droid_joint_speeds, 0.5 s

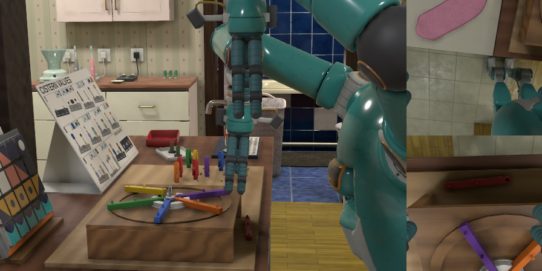R joints 134 50 -77 121 110 -86 12, 361 -19 124, 7 -1 -100, 4 100 -1, 119, tips 0 -69 145, 12 67 147, -12 67 147. L joints 168 94 -97 108 -48 116 -35, 344 296 324, 0 0 -100, 0 -100 0, 126, tips 0 75 145, 12 -74 147, -12 -74 147. Torso joints 392. Base. Camera 353 1223 466, 6 -98 -20, -100 -6 -2

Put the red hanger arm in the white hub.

[-0.08, -0.10, -0.05, 0.25, -0.19, 0.11, 0.11, 0.06, 0.000, 0.000, 0.000, 0.000, 0.000, 0.000, 0.000, 0.000, 0.000, 0.00, 0.00, 0.00, 0.00, 0.00, 0.00, 0.00, 0.00, 0.000, 0.000, 0.000, 0.000, 0.000, 0.000, 0.000, 0.000, 0.000, 0.000, 0.000, 0.000, 0.000]
